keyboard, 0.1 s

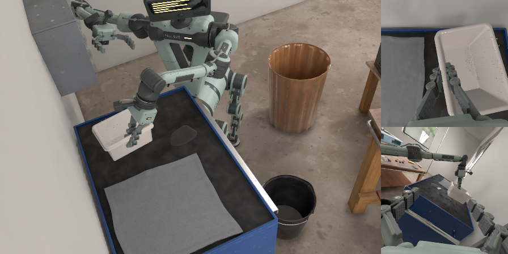R -366 824 1230, 56 7 -83, -77 -33 -55, 116. L -293 897 809, -46 88 -15, -54 -14 83, 7. Camera 1947, -8 72 69, 99 11 0

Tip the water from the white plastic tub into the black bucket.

L> a4 f8 s3 x7
